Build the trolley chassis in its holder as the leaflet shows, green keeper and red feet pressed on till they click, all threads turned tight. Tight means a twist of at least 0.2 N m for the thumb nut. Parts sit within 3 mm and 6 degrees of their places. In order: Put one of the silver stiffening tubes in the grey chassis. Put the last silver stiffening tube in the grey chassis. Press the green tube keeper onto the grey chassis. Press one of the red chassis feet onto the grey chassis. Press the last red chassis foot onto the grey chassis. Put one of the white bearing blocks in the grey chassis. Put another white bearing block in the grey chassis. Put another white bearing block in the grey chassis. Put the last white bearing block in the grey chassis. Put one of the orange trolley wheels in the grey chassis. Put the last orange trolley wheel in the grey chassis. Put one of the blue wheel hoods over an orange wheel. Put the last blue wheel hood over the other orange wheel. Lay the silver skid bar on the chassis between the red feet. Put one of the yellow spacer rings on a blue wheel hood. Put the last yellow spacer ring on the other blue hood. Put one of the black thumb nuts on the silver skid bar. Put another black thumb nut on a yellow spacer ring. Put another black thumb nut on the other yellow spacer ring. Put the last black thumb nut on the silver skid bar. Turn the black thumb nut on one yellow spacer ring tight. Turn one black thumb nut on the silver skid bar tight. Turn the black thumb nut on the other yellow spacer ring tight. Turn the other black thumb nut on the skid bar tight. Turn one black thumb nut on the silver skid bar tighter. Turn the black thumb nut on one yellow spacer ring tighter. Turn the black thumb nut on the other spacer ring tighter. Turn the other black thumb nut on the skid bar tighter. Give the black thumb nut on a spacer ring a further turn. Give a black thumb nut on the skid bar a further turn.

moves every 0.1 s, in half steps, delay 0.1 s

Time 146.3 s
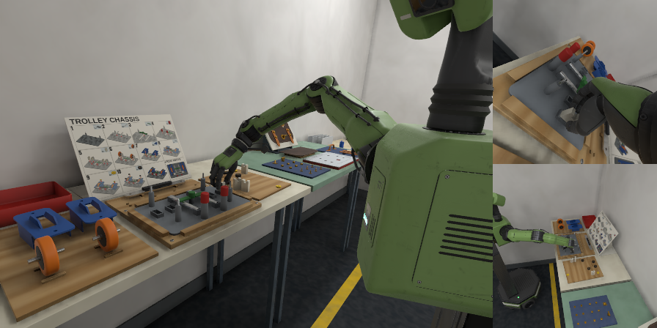C515 R482580481476596514440497420025t515527624i523567625m506567626r490540565e560500463

R522412520487486495500
R543424536484488490500
R565456552483492485500
R580484557486494482500
R583500556488496481500
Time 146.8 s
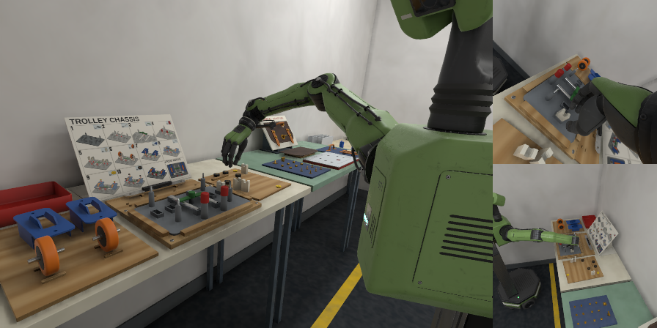C515 R498564492486599498447491416025t515527624i523567625m506567626r490540566e560501463

R571506545492500483500
R554506532495500486500
R534506519496500491500
R515504508
hold
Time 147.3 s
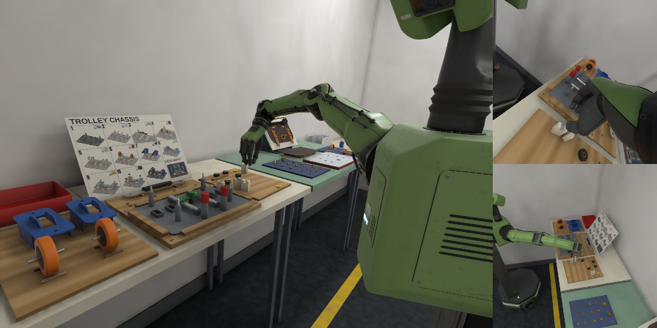C515 R509565498494600493446491416025t515527624i523567625m506567626r490540566e559507465

hold
hold
B500500505
B500500517
B500500530
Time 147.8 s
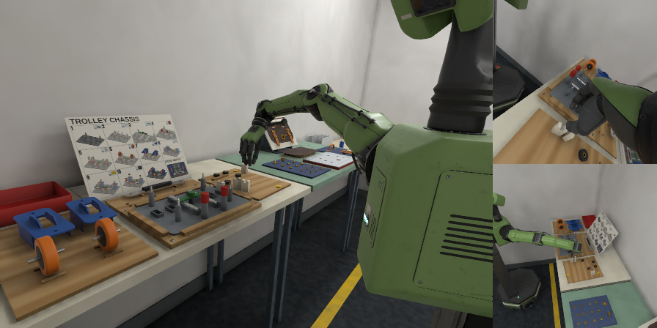C515 R504565496494600493449491414025t515527624i523567625m506567626r490540566e557507465

R497500497 B500500533
B500500521
R502498501
hold
hold
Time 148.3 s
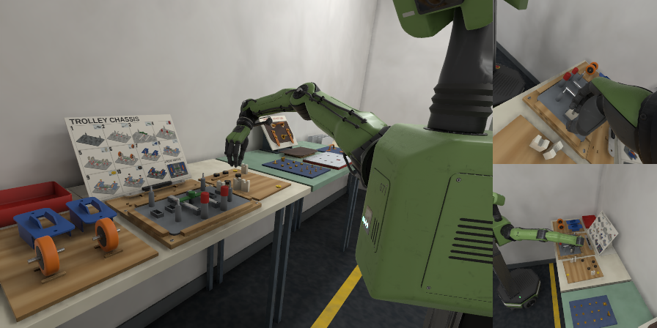C515 R496565491495600493454491412025t515527624i523567625m506567626r490540566e548507463

R498500499
hold
hold
R505500504t500499500i500501500
R521500518500500494500m500501500
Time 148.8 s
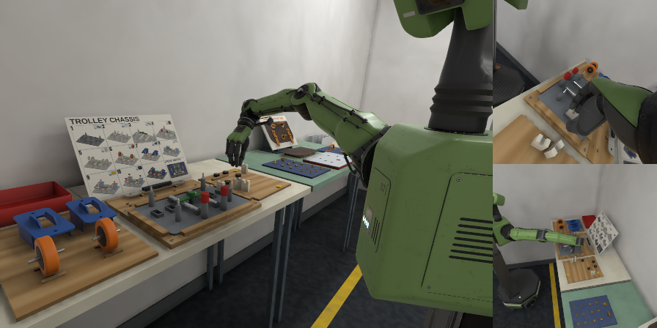C515 R497565492495600493454492412025t515527624i523567626m506567626r490540566e549507463

R540508533502500488500
R538532532504502489500
R526554522505502491500
R513554511504502495500
R504542501503502497500
